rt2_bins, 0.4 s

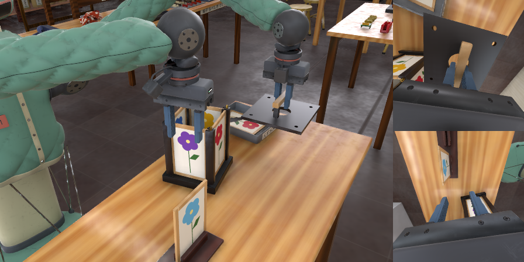R 791 174 278, 0 -1 -100, -92 -39 0, 51. L 796 538 218, 0 0 -100, 97 23 0, 16. Camera 1254 -232 657, -62 59 -52, 70 71 -2

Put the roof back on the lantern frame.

0 128 127 128 128 128 128 136 93 83 169 129 129 139 255
